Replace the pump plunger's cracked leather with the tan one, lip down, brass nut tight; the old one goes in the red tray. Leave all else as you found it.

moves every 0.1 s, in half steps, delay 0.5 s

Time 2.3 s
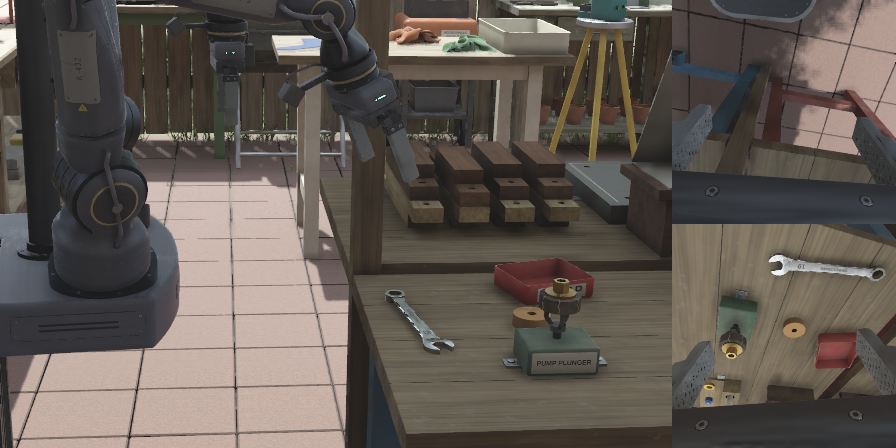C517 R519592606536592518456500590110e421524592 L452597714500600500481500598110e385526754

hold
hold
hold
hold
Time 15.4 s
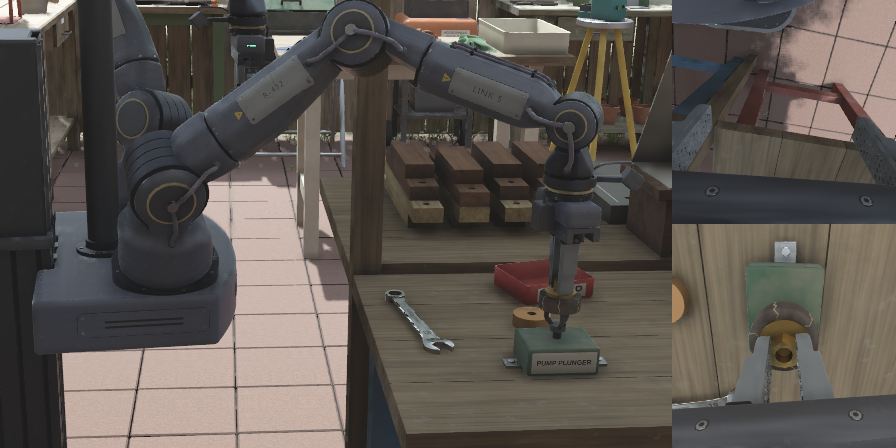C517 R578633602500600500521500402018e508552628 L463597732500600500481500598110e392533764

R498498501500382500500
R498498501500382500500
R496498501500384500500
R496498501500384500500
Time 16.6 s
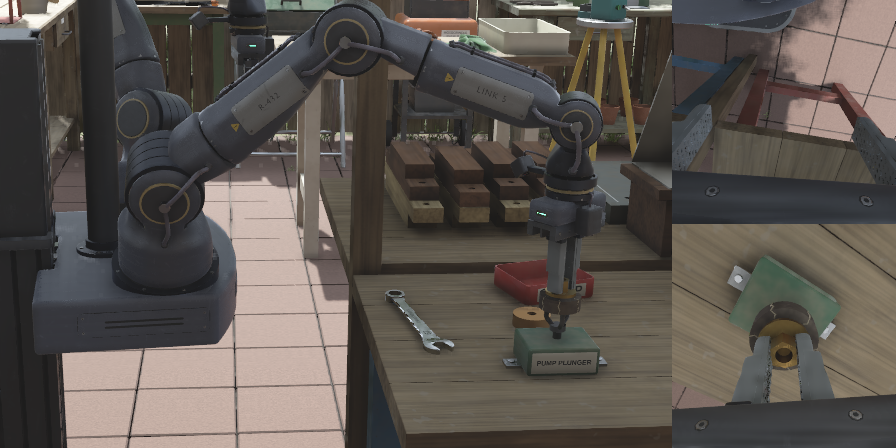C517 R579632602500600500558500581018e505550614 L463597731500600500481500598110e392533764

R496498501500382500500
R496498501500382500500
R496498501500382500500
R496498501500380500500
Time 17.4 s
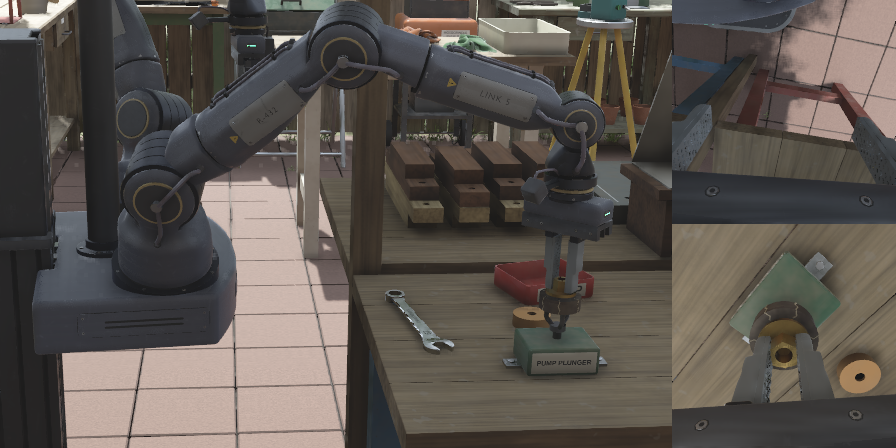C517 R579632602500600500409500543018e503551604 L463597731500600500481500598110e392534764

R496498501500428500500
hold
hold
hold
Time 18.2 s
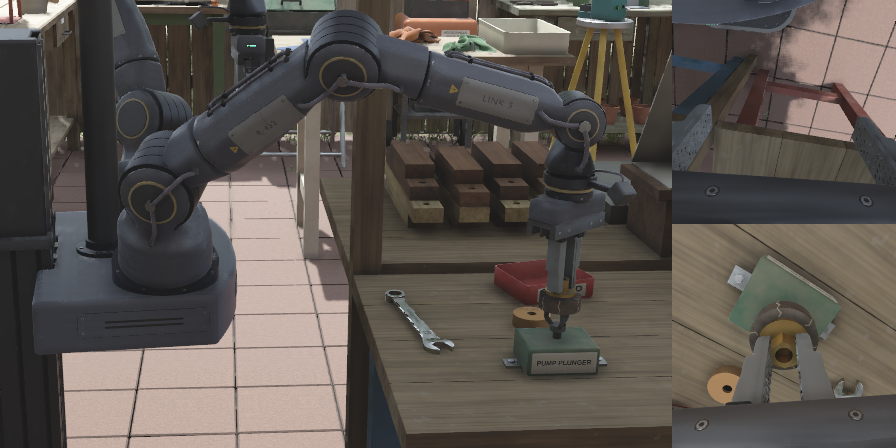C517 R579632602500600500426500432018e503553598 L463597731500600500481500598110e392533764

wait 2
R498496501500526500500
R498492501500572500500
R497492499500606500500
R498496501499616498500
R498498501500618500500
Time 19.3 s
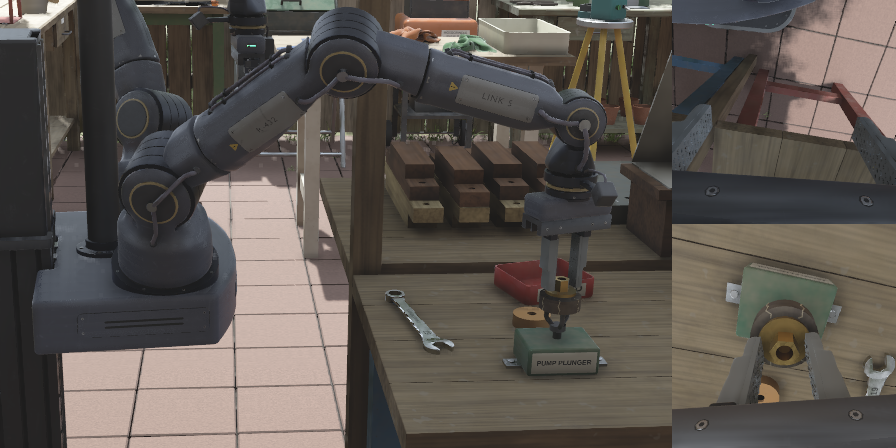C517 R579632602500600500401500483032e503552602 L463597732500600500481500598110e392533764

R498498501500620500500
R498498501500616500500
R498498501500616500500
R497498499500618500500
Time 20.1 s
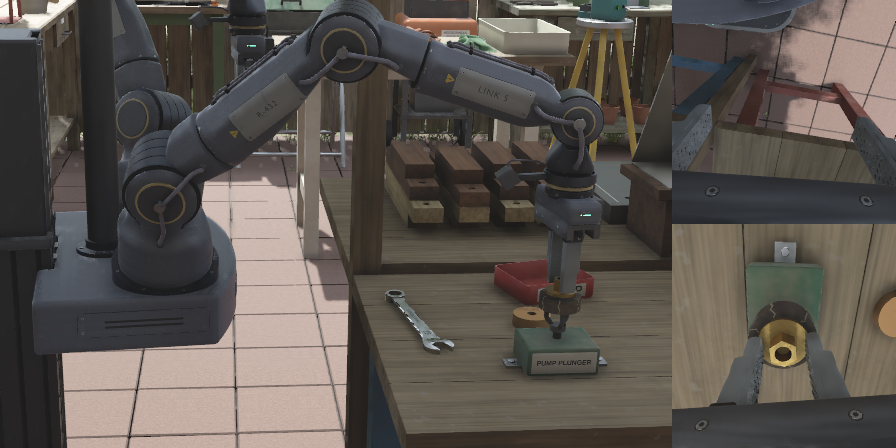C517 R578632602500600500500500600032e504550611 L463597732500600500481500598110e392533764

R497500499502618499500
R497498499502616499500
R497498499500618500500
R498500501500620500500
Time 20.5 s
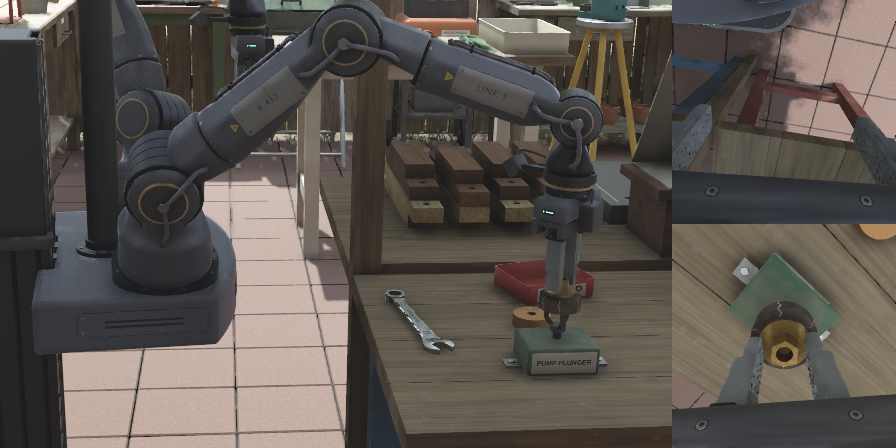C517 R578631602500600500576500565032e505549616 L463597731500600500481500598110e392533764

R500502500500618500500
R498500501500616500500
R498502501500616500500
R498500501500592500500
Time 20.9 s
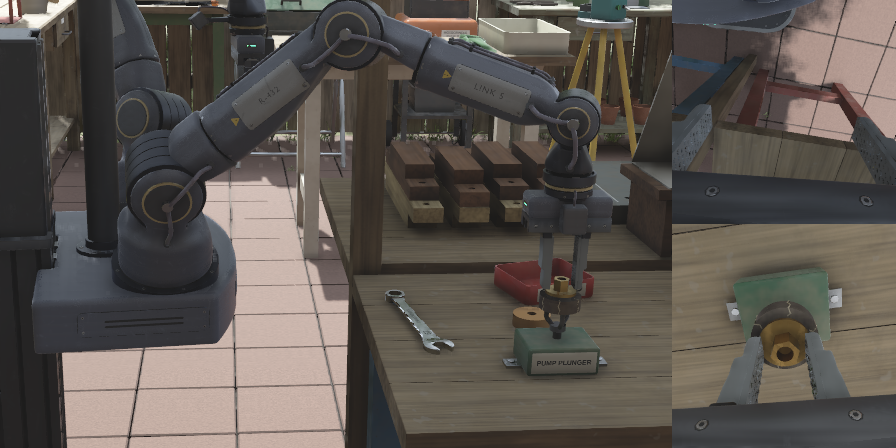C517 R578631602500600500598500482032e506549621 L463597731500600500481500598110e392533764

R497500499500544500500
R497498499500512500468
hold
hold
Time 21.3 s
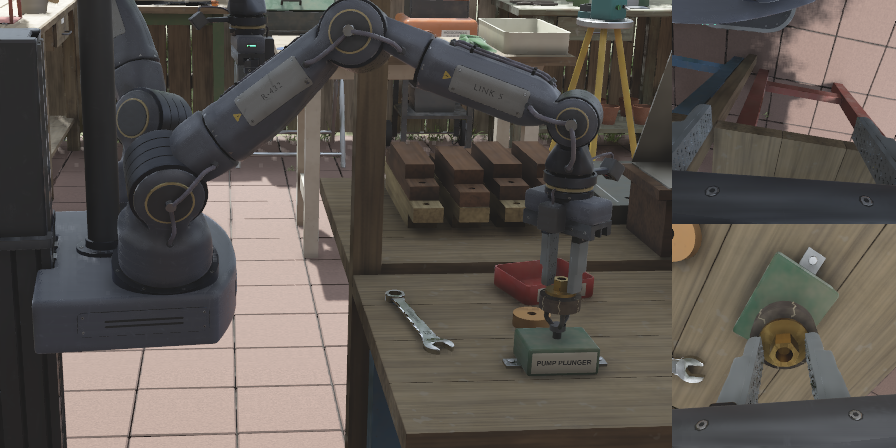C517 R578632602500600500550500413032e507551627 L463597732500600500481500598110e392533764

hold
hold
hold
R498498501499474498500
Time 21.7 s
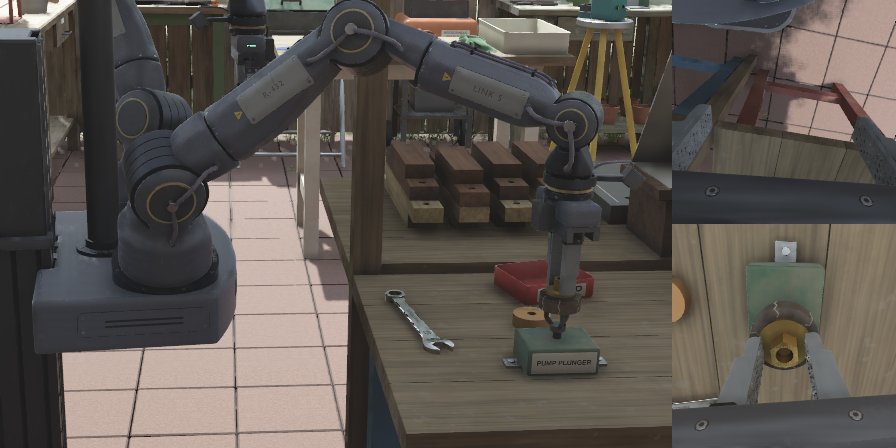C517 R578632602500600500521500402031e508551628 L463597732500600500481500598110e392533764

R498498501500428500500
R498498501500394500500
R498498501500382500500
R498500501500384500500
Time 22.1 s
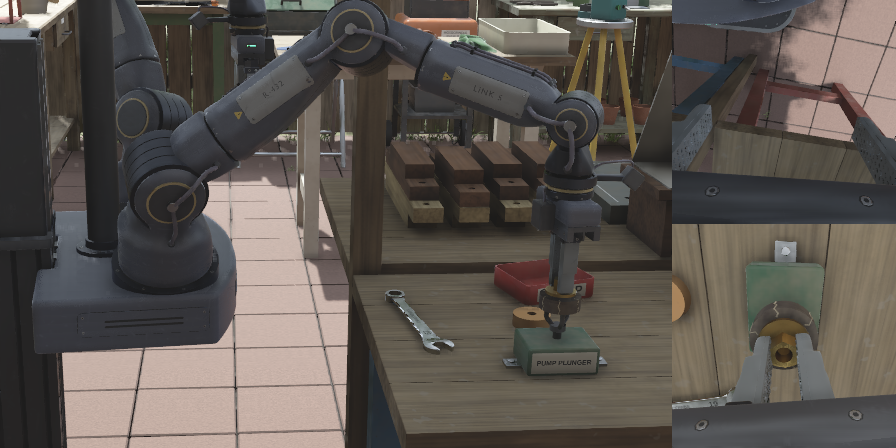C517 R578632602500600500521500402018e508551628 L463597732500600500481500598110e392533764

R498500501500382500500
R498500501500382500500
R496500501500380500500
R496500501500382500500
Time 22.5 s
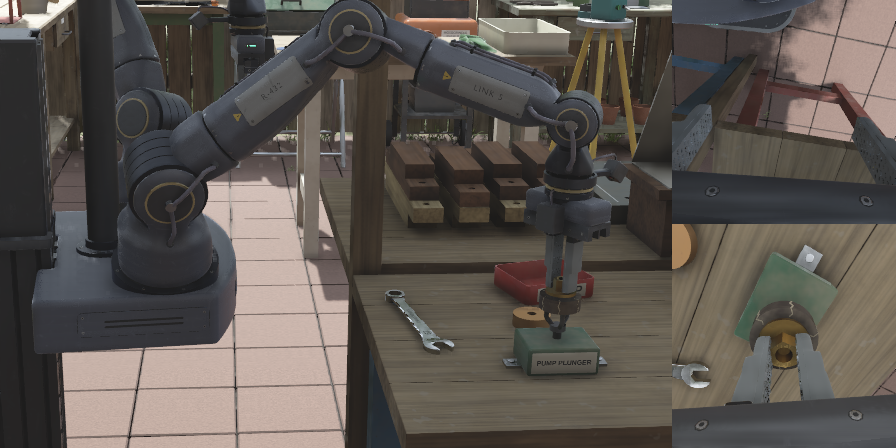C517 R578632602500600500577500437018e507550624 L463597731500600500481500598110e392533764

R496500501500382500500
R496500501500382500500
R496500501500382500500
R496500501500384500500
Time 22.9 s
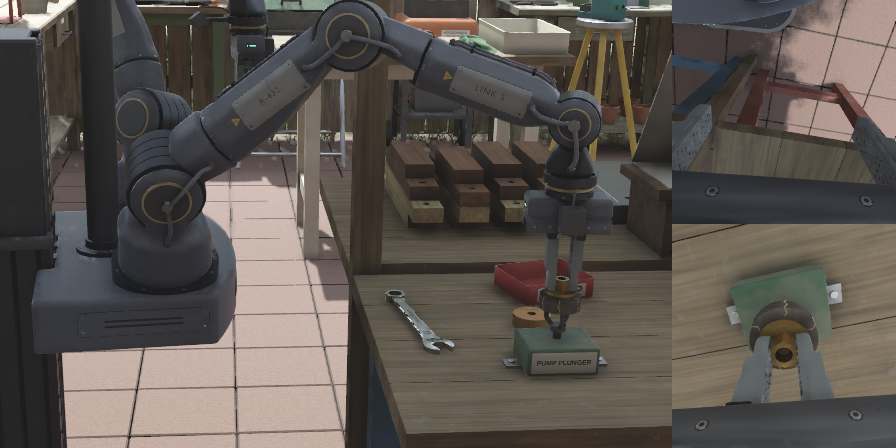C517 R579632602500600500598500518018e506549618 L463597731500600500481500598110e392533764

R496500501500382500500
R496500501500382500500
R496500501500382500500
R496500501500382500500
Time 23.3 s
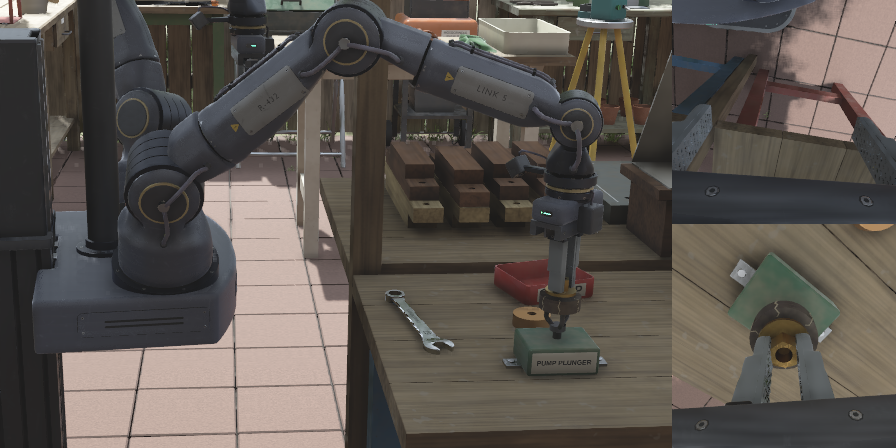C517 R579632602500600500549500587018e505549613 L463597731500600500481500598110e392533764

R496500501500382500500
R496500501500384500500
R496500501500382500500
R496500501500382500500
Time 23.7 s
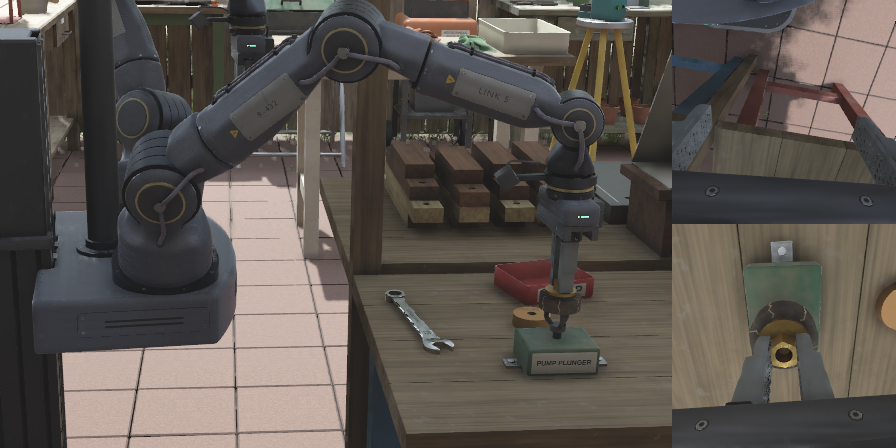C517 R579632602500600500464500593018e504550608 L463597731500600500481500598110e392533764

R496500501500382500500
R496500501500380500500
R496500501500380500500
R496500501500408500500
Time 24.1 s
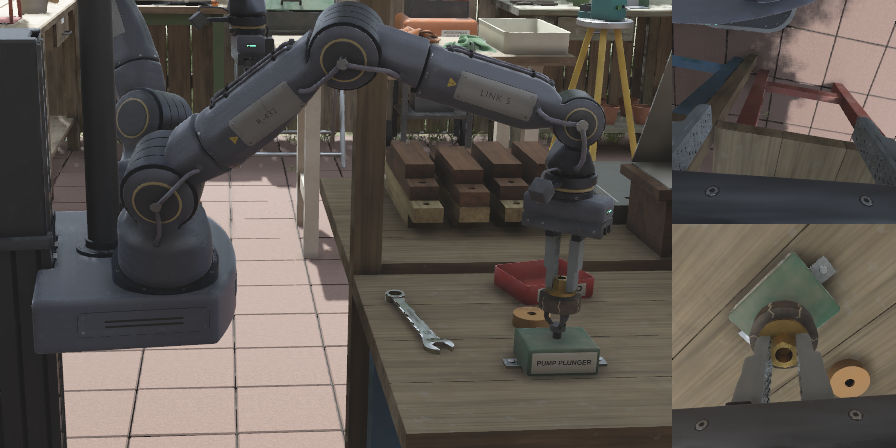C517 R579632602500600500406500533018e503551603 L463597731500600500481500598110e392533764

R498500501500456500500
hold
hold
R498500501500500500514
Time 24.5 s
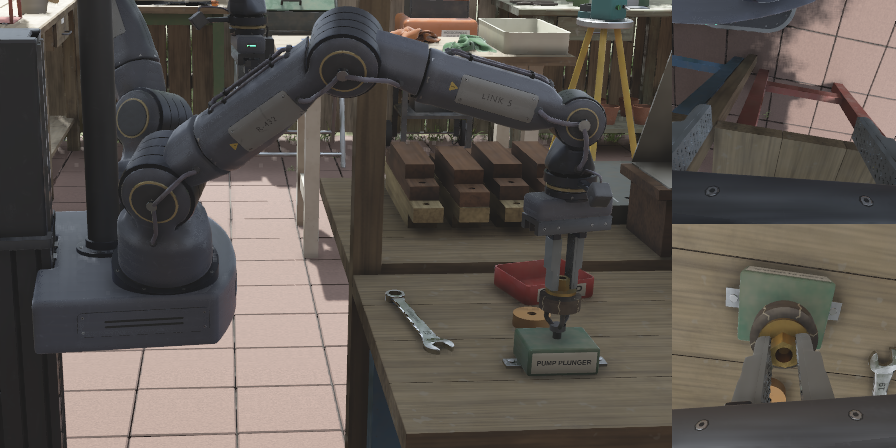C517 R579632602500600500414500448018e503553599 L463597731500600500481500598110e392533764

hold
hold
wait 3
R497498499499508498500
R497494499499548498500
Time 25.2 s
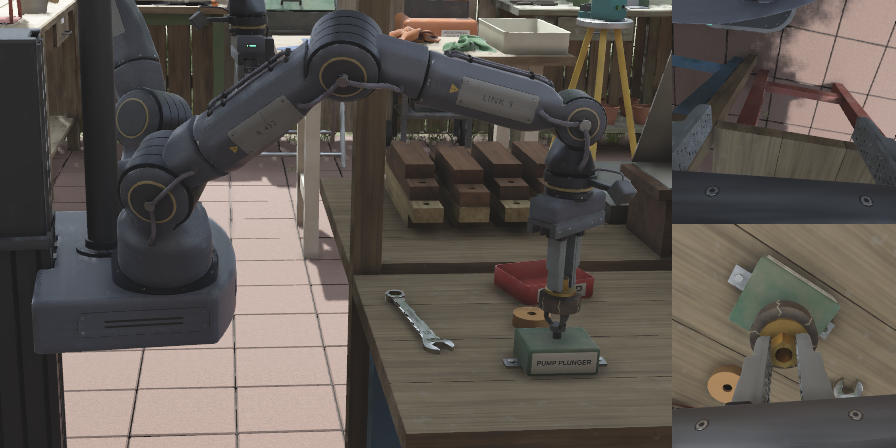C517 R579632602500600500426500433018e503553598 L463597731500600500481500598110e392533764

R498492501500592500500
R498494501502614499500
R498498501502620499500
R498498501500616500500
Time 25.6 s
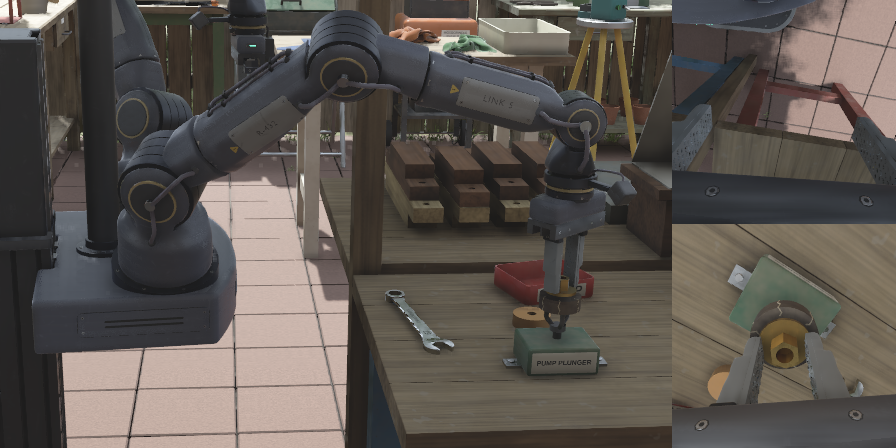C517 R579632602500600500426500433032e503553598 L463597732500600500481500598110e392533764

R498498501500618500500
R498498501500618500500
R497498499500618500500
R498498501500618500500
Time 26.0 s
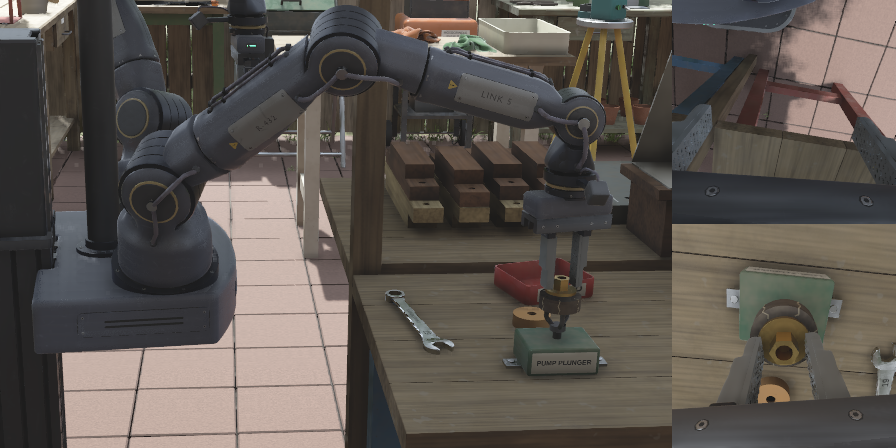C517 R578631602500600500400500493032e503551602 L463597732500600500481500598110e392533764

R498498501502618499500
R498498501502616499500
R497498499500620500500
R498498501500616500500e507500531
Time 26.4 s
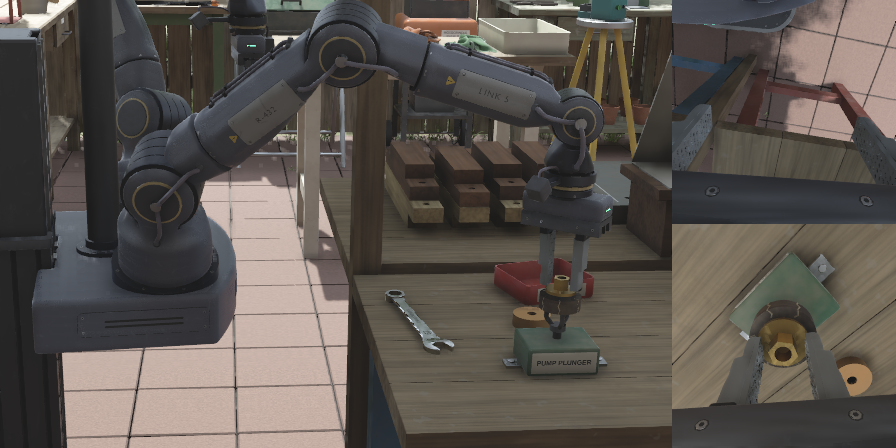C517 R578631602500600500431500572032e503550606 L463597732500600500481500598110e392533764

R498498501500616500500
R498498501500618500500
R497498499502618499500
R497498499502618499500
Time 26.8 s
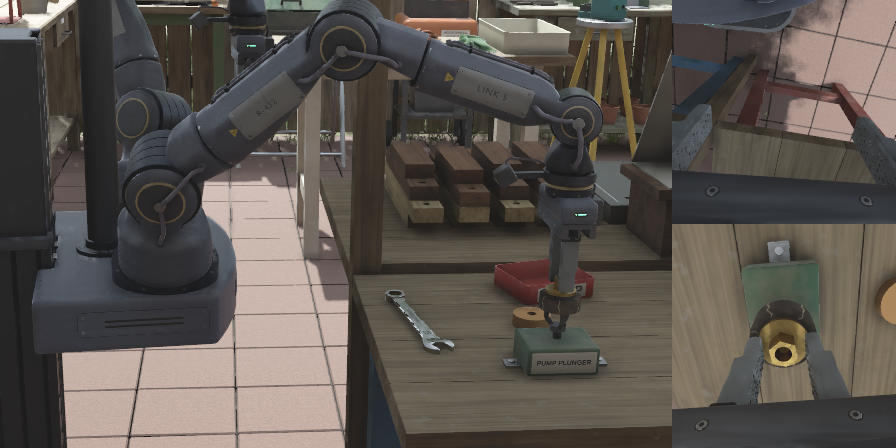C517 R578631602500600500512500599032e504549611 L463597731500600500481500598110e392533764

R497498499500616500500
R498498501500618500500
R498500501500620500500
R498500501500616500500
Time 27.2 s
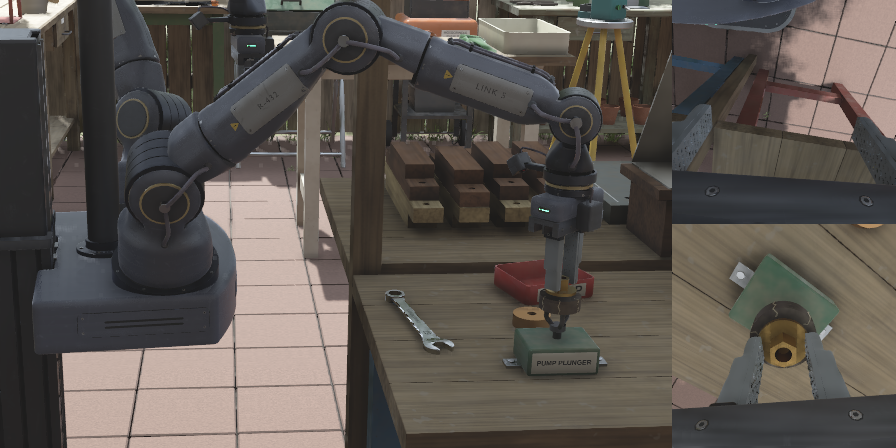C517 R578631602500600500583500555032e505549617 L463597732500600500481500598110e392533764

R498500501500618500500
R498502501500616500500
R497504499500610500500
R497500499500570500500
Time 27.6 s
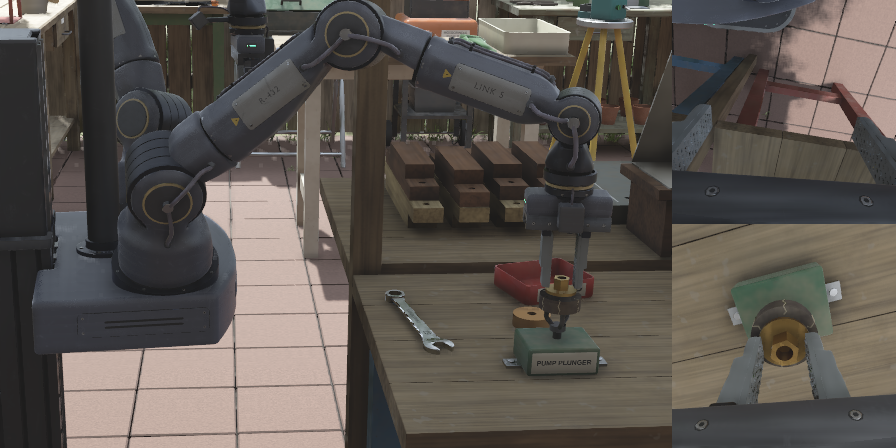C517 R578631602500600500596500472032e506550622 L463597732500600500481500598110e392533764

R497498499500526500468
R498498501499504498500
hold
hold
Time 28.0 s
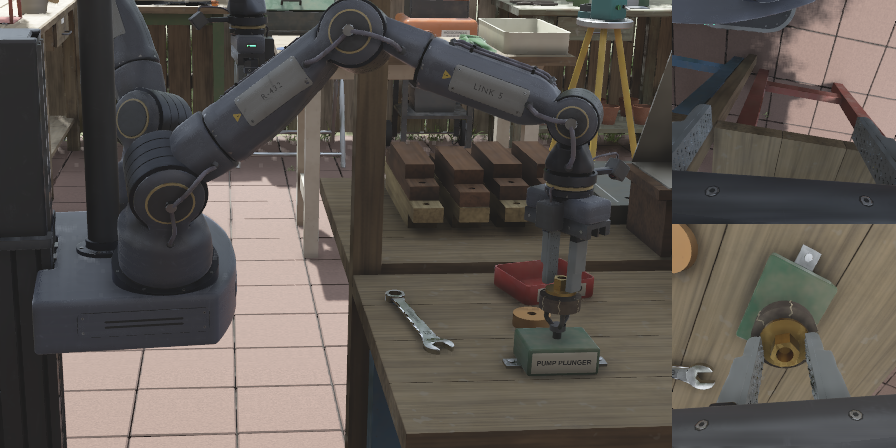C517 R579632602500600500541500409032e508551627 L463597732500600500481500598110e392534764

hold
hold
R498498501500492500500
R498498501500452500500
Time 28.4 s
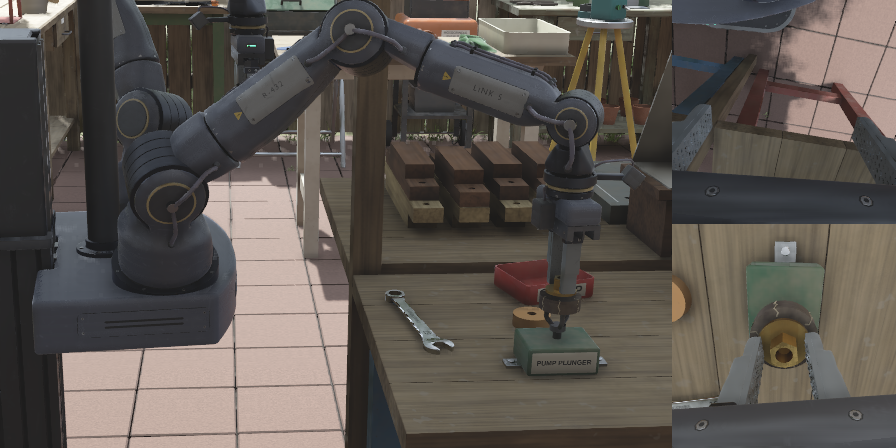C517 R578632602500600500521500402032e507551628 L463597732500600500481500598110e392534764

R498498501500408500500
R498498501501386502500
R498498501500384500500
R498498501500382500500
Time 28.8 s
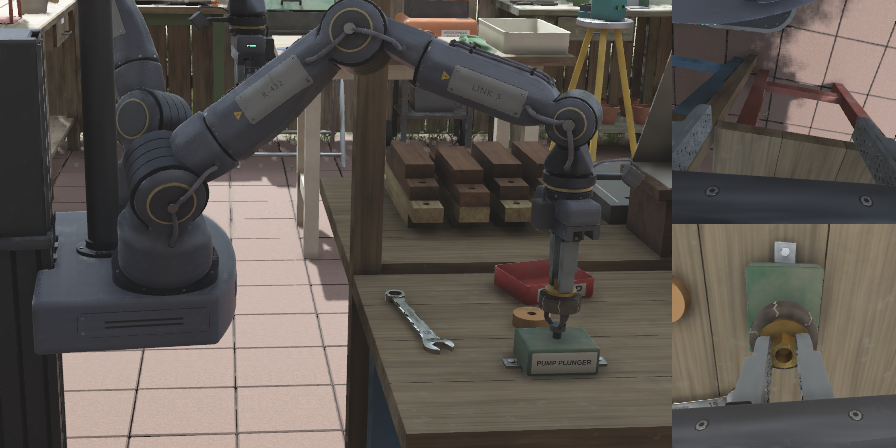C517 R578632602500600500522500402018e507551628 L463597732500600500481500598110e392534764

R496498501500380500500
R496498501500382500500
R496498501500380500500
R496498501500384500500
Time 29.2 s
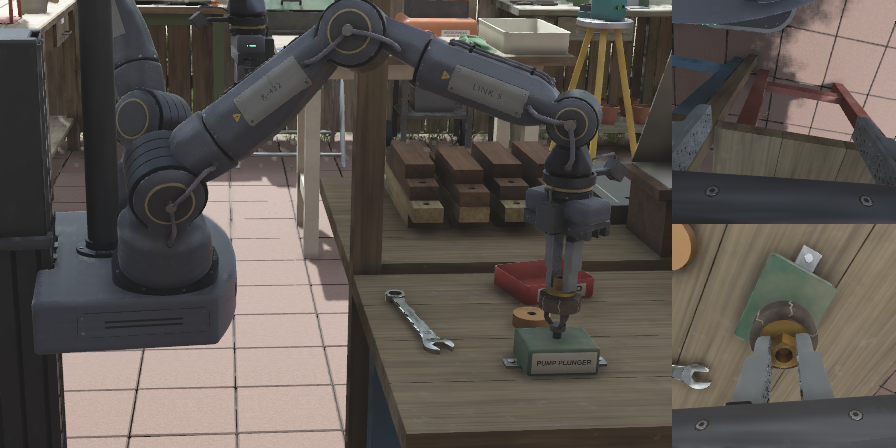C517 R579632602500600500577500436018e506550623 L463597731500600500481500598110e392534764

R496498501500384500500
R496500501500382500500
R496500501499380498500
R496500501499382498500
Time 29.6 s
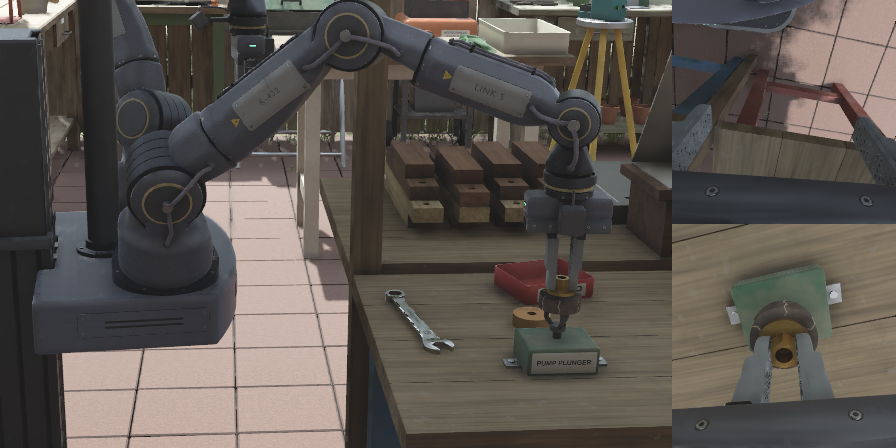C517 R579632602500600500598500519018e505549617 L463597731500600500481500598110e392534764

R496500501500382500500
R496500501500382500500
R496500501500382500500
R496500501500382500500
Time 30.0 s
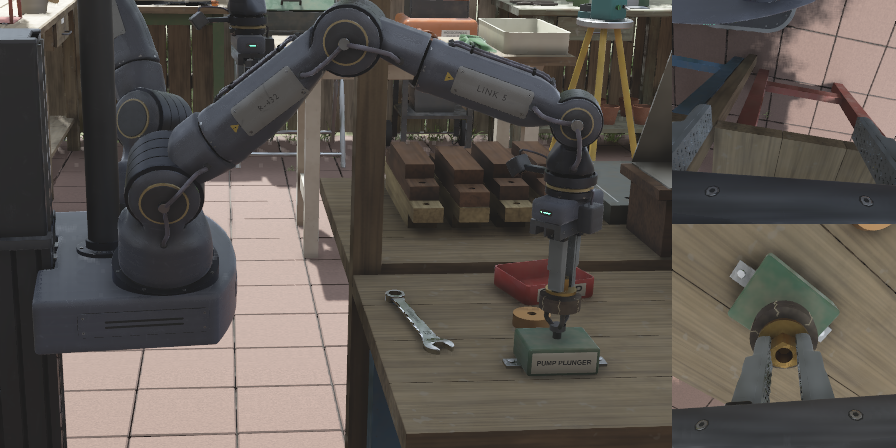C517 R579632602500600500549500587018e504549612 L463597731500600500481500598110e392534764

R496500501500380500500
R496500501499382498500
R496500501499384498500
R496500501500382500500
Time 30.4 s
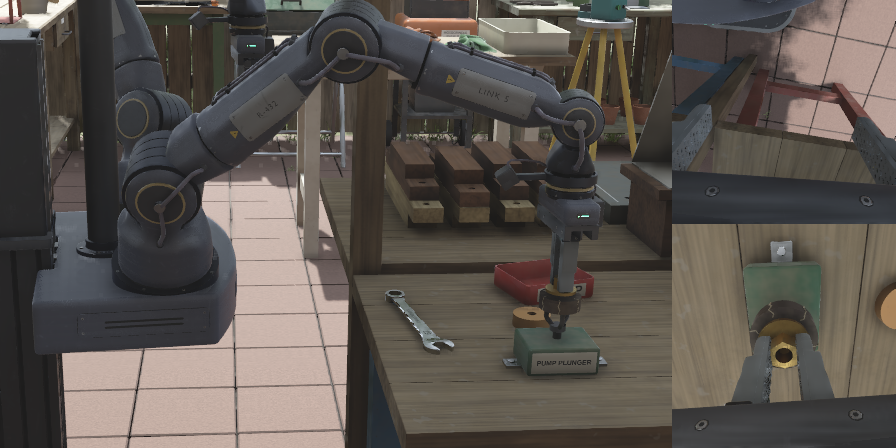C517 R579632602500600500465500594018e504550607 L463597731500600500481500598110e392534764

R496500501500382500500
R496500501500384500500
R496500501500390500500
R496500501500430500500
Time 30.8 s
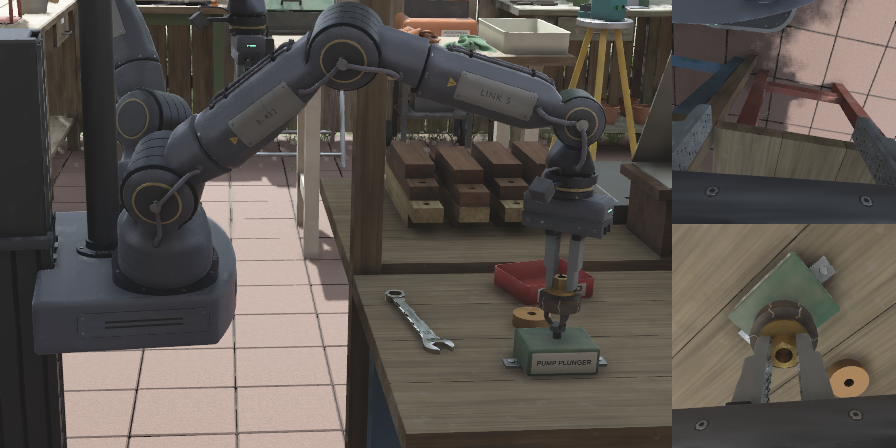C517 R579632602500600500406500533018e503551603 L463597731500600500481500598110e392534764

R496500501500474500500
hold
hold
R498500501500502500514
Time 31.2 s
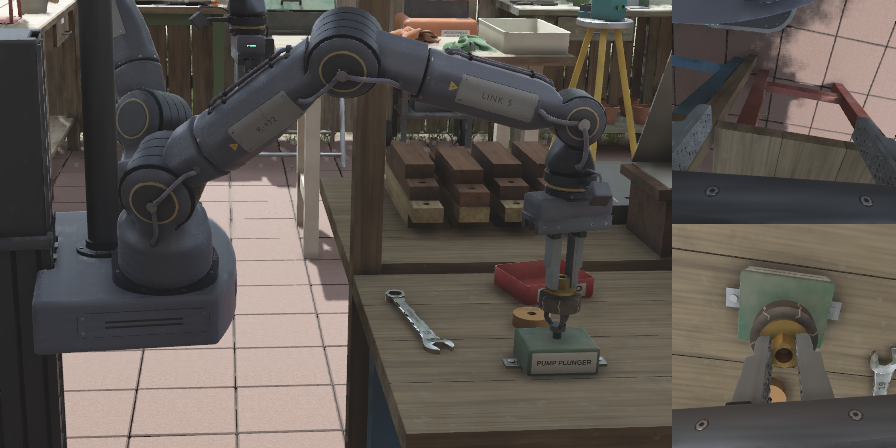C517 R579632602500600500414500449018e503553599 L463597731500600500481500598110e392534764

hold
hold
hold
hold
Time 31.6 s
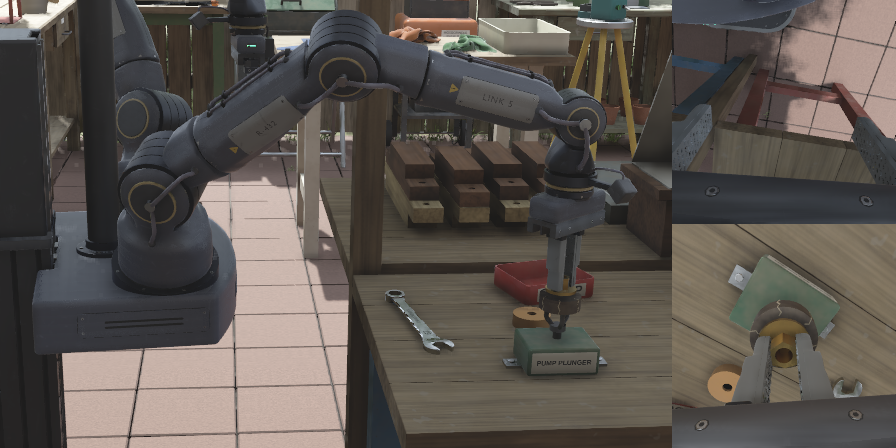C517 R579631602500600500426500432018e503553598 L463597731500600500481500598110e392534764

hold
R497498499500508500500
R497496499500548500500
R498492501500592500500
R498492501499614498500
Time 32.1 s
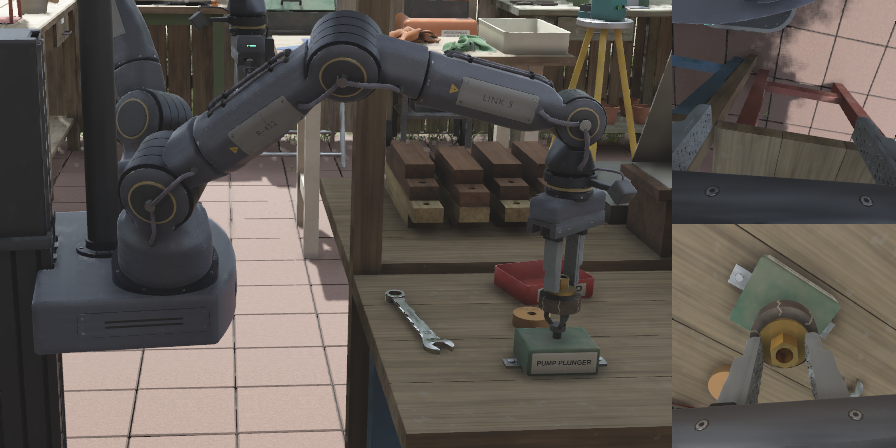C517 R579632602500600500426500433032e503554598 L463597732500600500481500598110e392533764

R498496501500616500500
R498498501500620500500
R498498501500620500500
R496498501500618500500
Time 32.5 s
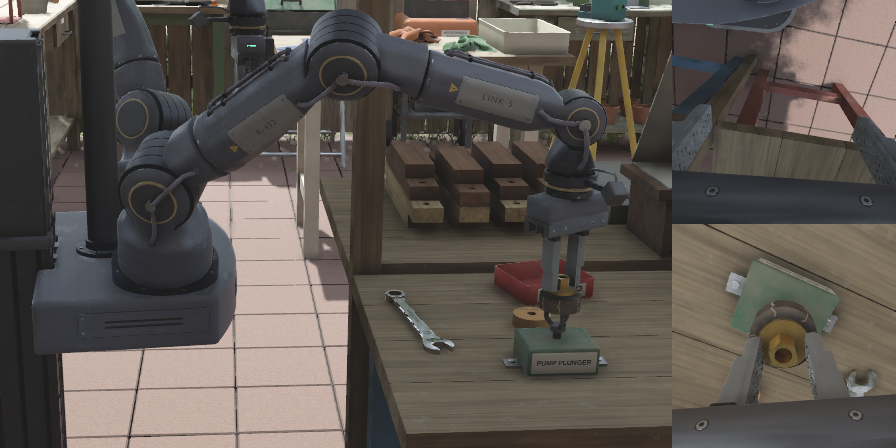C517 R579631602499600500407500462032e503553600 L463597731500600500481500598110e392533764

R497498499500618500500
R498498501500618500500
R498498501500618500500
R498498501500620500500
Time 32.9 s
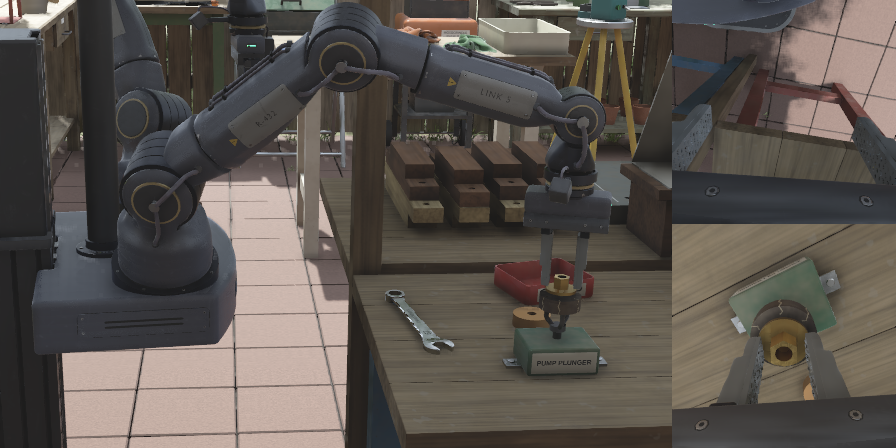C517 R579631602500600500411500546032e503551604 L463597731500600500481500598110e392533764

R498498501500618500500
R498498501500618500500
R497498499500618500500
R497498499501618497500e505498530
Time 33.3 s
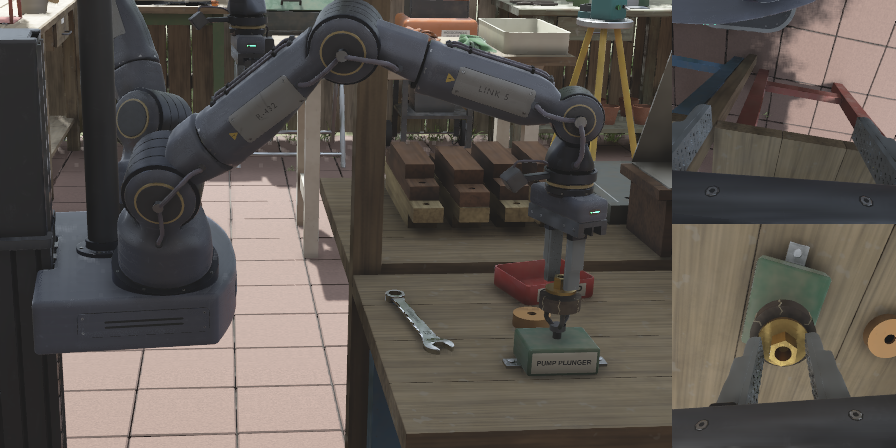C517 R578631602500600500478500598032e504550609 L463597732500600500481500598110e392533764

R497498499499618498500
R498498501500618500500
R498498501500618500500
R497498499500616500500
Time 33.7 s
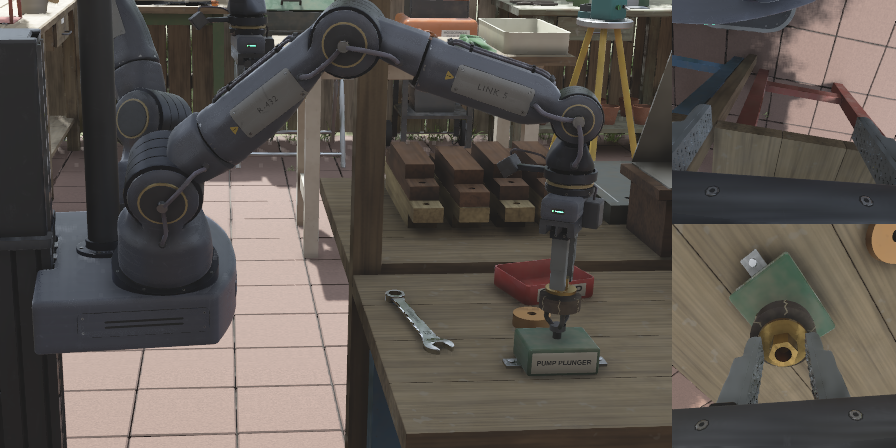C517 R578631602499600500561500579032e504549613 L463597732500600500481500598110e392533764

R498498501502618499500
R498500501502616499500
R497502499500616500500
R497502499500618500500
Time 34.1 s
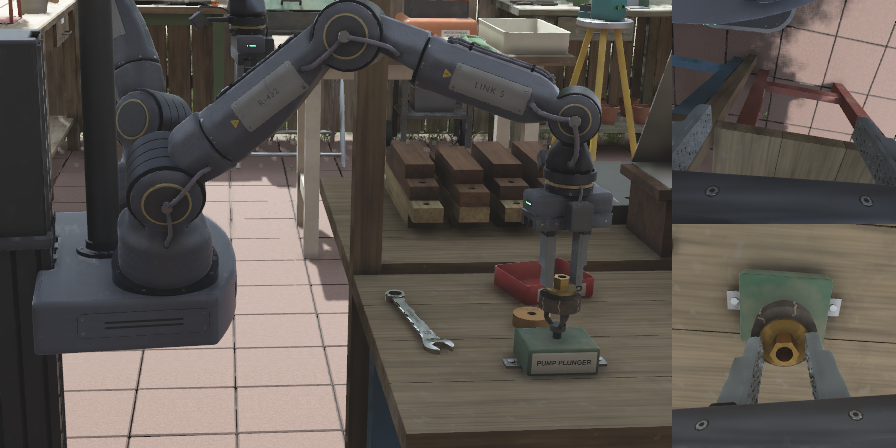C517 R578631602500600500600500505032e505549620 L463597732500600500481500598110e392534764

R498502501500612500500
R498500501500570500500
R498498501500526500468
hold
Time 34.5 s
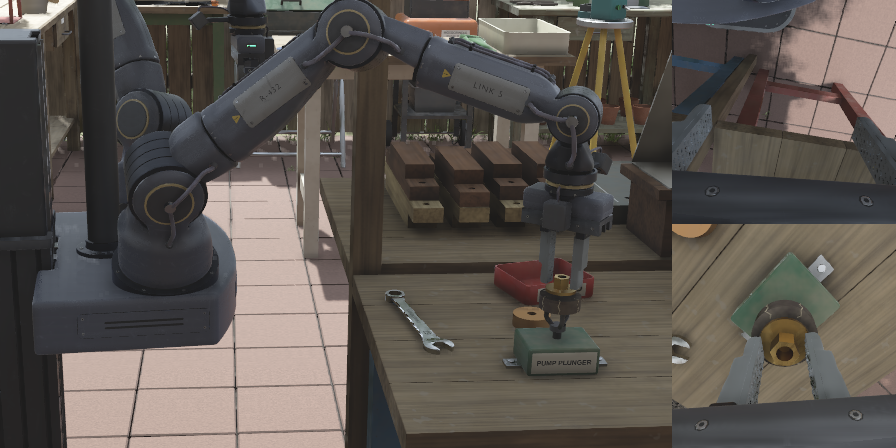C517 R578631602500600500568500427032e507550625 L463597732500600500481500598110e392534764

hold
hold
hold
hold
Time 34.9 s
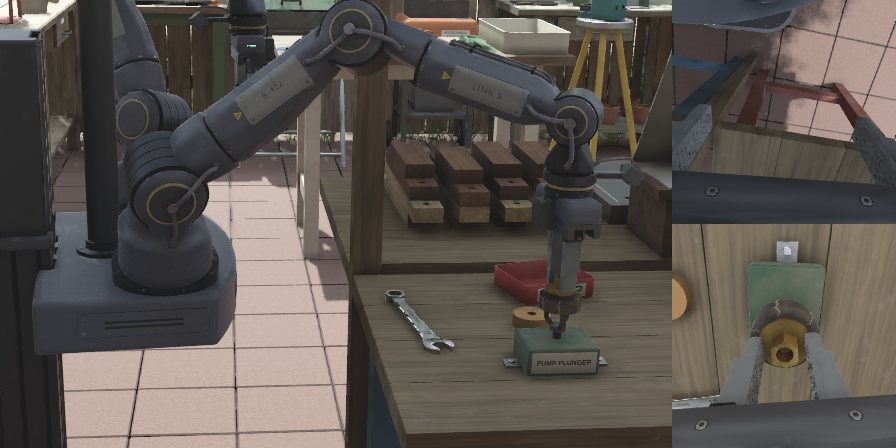C517 R578631602500600500521500402032e507551628 L463597732500600500481500598110e392534764

R498500501500492500500
R498498501500452500500
R498498501500408500500
R498498501500386500500
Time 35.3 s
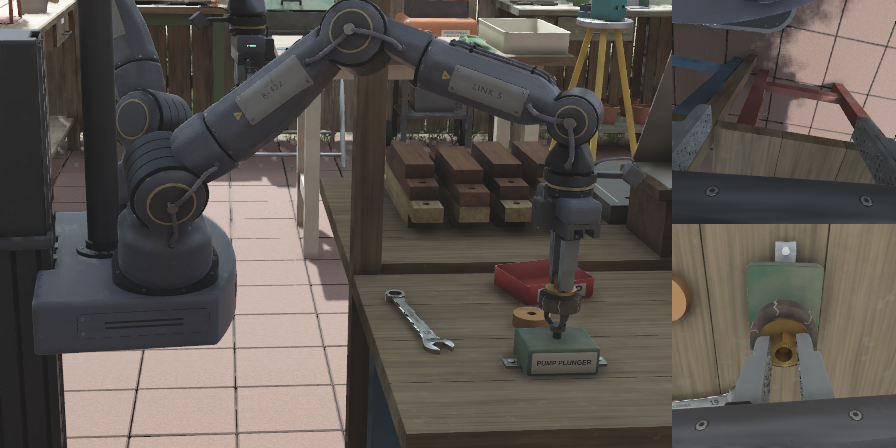C517 R578631602500600500521500402018e507551628 L463597731500600500481500598110e392534764

R498498501500384500500
R498498501500382500500
R498498501500382500500
R496498501500380500500
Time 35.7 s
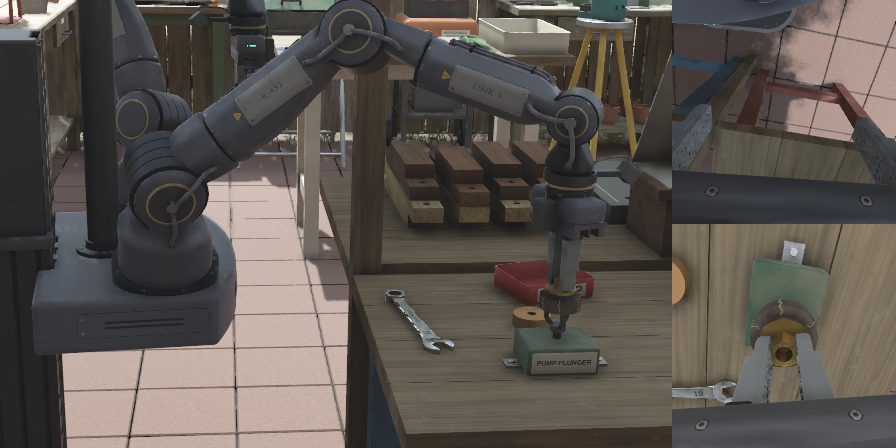C517 R578631602500600500554500416018e507551626 L463597731500600500481500598110e392534764

R496496501500382500500
R496496501500382500500
R496496501500384500500
R496496501500382500500
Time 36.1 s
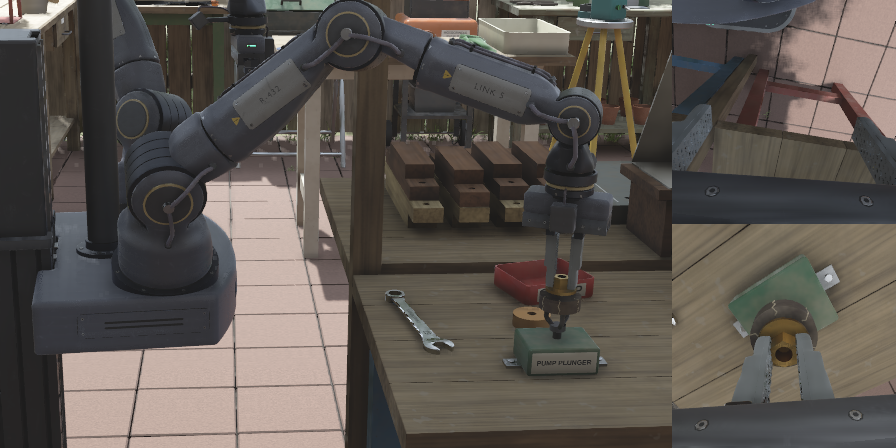C517 R579631602500600500599500486018e506550620 L463597731500600500481500598110e392534764

R496496501500382500500
R496496501500382500500
R496496501500384500500
R496496501500380500500
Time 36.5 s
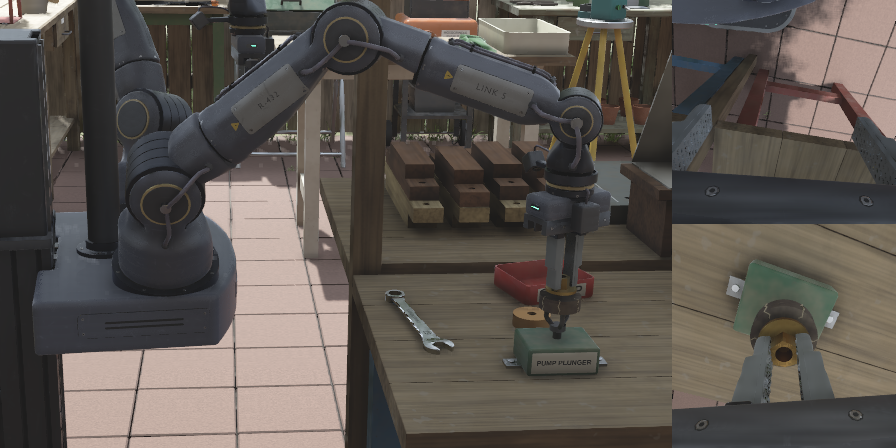C517 R579631602500600500575500567018e505549615 L463597731500600500481500598110e392534764

R496494501500382500500
R496494501500384500500
R496494501500380500500
R496494501500382500500
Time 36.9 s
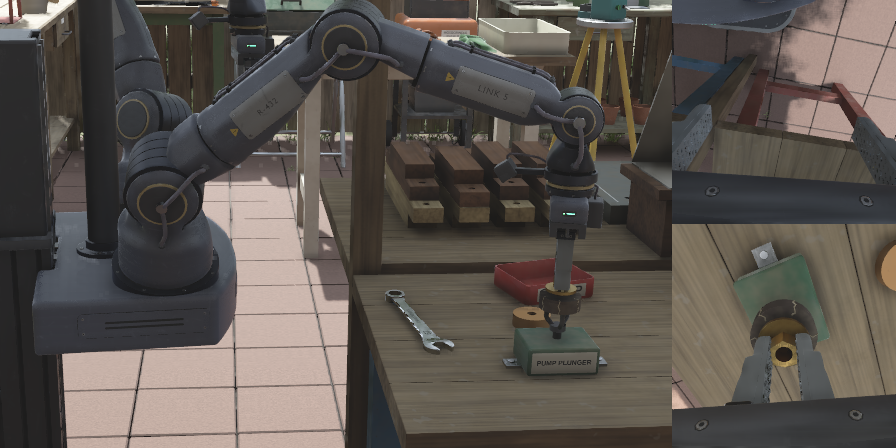C517 R579631602500600500497500600018e504550610 L463597731500600500481500598110e391534764

R496494501500382500500
R496494501500384500500
R496494501500384500500
R496494501500384500500
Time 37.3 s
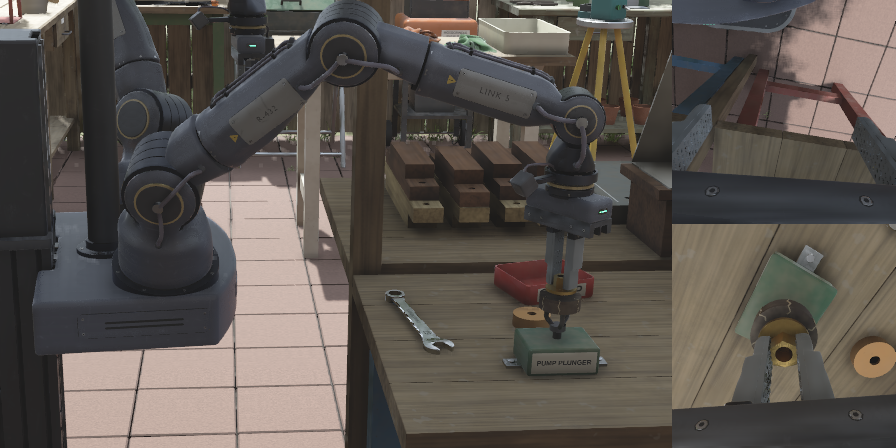C517 R579631602500600500421500561018e503551605 L463597731500600500481500598110e391534764

R497494499500388500500
R498498501500430500500
R498500501500476500500
hold
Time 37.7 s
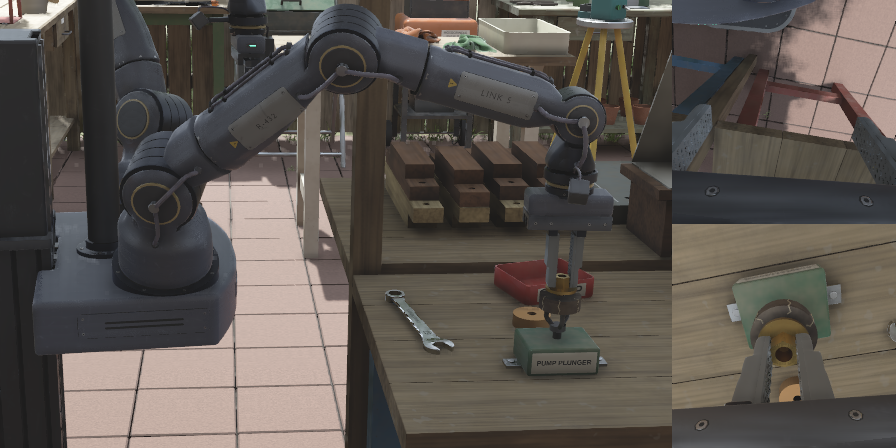C517 R579631602500600500402500480018e503552601 L463597731500600500481500598110e391534764

hold
R498484501
R495474504500502500500
R481476518500512500500
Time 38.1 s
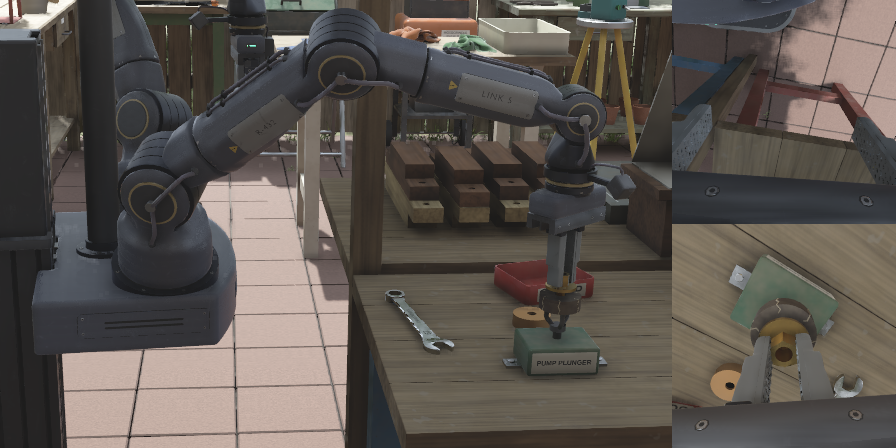C517 R578630602500600500426500433018e502553599 L463597731500600500481500598110e392534764

R467488531500524500500
R456496542500532500500
R451502548500536500500
R453510547500538500500
